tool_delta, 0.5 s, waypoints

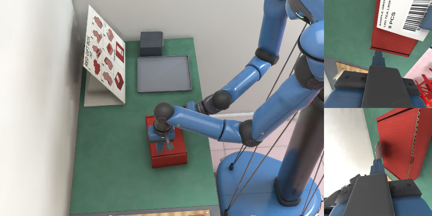R 6 1384 1057, -87 48 -13, 47 88 6, 0. L -47 1402 948, -10 99 -2, 99 10 13, 0. Base. Camera 1529, -2 77 64, 100 3 0

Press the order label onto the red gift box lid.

R499541504498500500499 L510500501 B500500500
